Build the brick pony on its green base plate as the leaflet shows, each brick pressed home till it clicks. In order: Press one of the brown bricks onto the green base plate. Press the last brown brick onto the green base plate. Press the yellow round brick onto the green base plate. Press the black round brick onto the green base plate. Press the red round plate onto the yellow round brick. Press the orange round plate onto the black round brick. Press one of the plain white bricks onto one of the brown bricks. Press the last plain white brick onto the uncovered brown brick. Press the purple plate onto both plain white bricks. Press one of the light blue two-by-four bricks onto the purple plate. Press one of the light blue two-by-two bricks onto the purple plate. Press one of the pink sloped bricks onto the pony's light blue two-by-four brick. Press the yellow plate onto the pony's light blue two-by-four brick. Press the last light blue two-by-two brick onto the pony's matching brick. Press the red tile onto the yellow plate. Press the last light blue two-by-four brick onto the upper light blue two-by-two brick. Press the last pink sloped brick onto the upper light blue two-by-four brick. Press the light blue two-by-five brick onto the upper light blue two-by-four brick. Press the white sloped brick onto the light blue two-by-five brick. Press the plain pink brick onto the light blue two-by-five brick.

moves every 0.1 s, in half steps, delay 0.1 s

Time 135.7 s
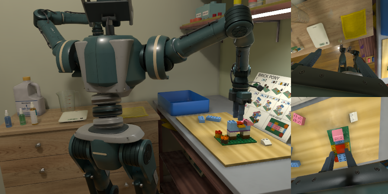C512 R596583503497600500516500401037e572483450 L425514609500600501595500468110e362460567

R467504591502450499500
R465514599502448499500
R463520599502446499500
R461524600502446499500
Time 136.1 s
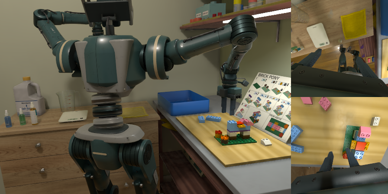C512 R590583520498600499548500412041e580491457 L425514609500600501595500468110e362460567

R463524599502446499500
R463524599502446499500
R463522599502446499500
R463524599502446499500
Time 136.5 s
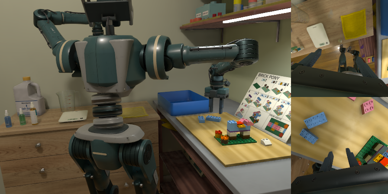C512 R582588541499600499579500438041e588511470 L425514609500600501595500468110e362460567

R462526598502446499500e501588591
R465530590502448499500
R471534580502454499500
R479536556501466502500
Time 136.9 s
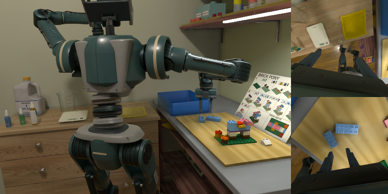C512 R574593561500600500596500473041e589530488 L425514609500600501595500468110e362460567

R489534530501480502500
R496526511
R498516501502498499500
R500506500
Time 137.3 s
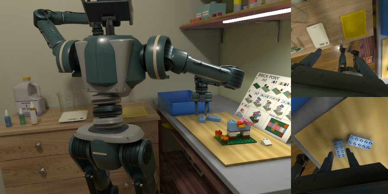C512 R571600569499600500599500490041e587537496 L425514609500600501595500468110e362460567

R500502500
hold
hold
R502524499
R502544499
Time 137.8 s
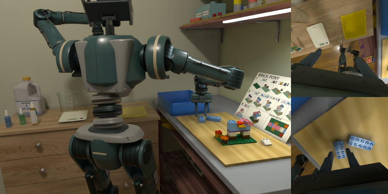C512 R571601569500600500599500490041e587537496 L425514609500600501595500468110e362460567

R499538498
R500518500
hold
hold
